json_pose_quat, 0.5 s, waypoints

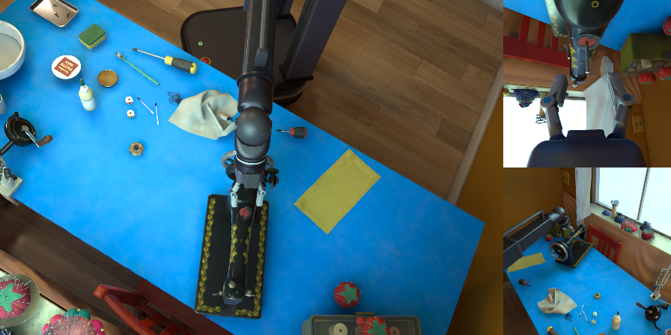R 354 931 269, 10 53 -84, -98 18 0, 45. Camera 564 1207 1250, -23 -33 -92, -95 26 14
{"arm": {"position": [0.354, 0.931, 0.269], "rotation": [0.217, -0.614, 0.737, 0.180], "gripper": 0.045}}

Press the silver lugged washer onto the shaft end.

{"arm": {"position": [0.354, 0.931, 0.236], "rotation": [0.218, -0.614, 0.737, 0.181]}}
